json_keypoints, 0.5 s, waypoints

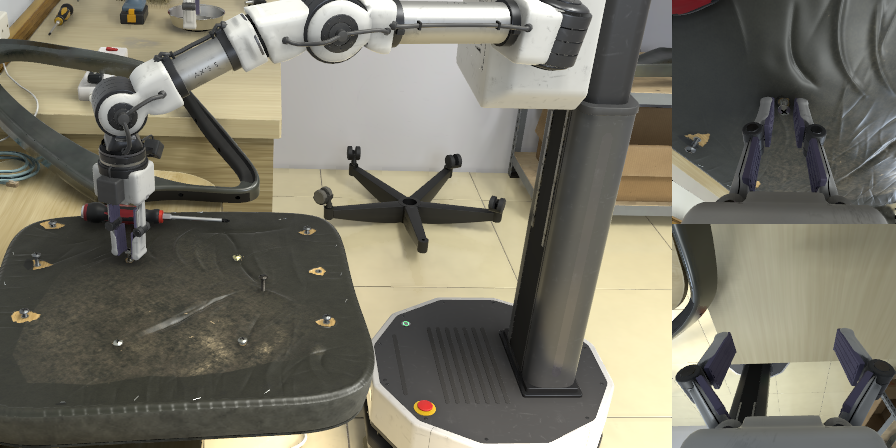R 680 -248 239, 0 0 -100, 0 -100 0, 96. L 719 442 101, 0 1 -100, -93 37 0, 20. Camera 516 1561 767, -8 -87 -49, -100 6 5
{"right": {"points": [679.9, -247.7, 359.1, 679.7, -190.0, 239.0, 679.6, -306.0, 239.3]}, "left": {"points": [718.9, 441.0, 220.8, 700.8, 449.2, 100.8, 737.9, 434.2, 100.8]}}

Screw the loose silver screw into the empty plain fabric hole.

{"right": {"points": [679.7, -247.4, 359.3, 679.7, -189.6, 239.2, 679.6, -305.6, 239.4]}, "left": {"points": [719.4, 441.6, 220.5, 703.9, 428.5, 100.5, 733.8, 455.2, 100.5]}}
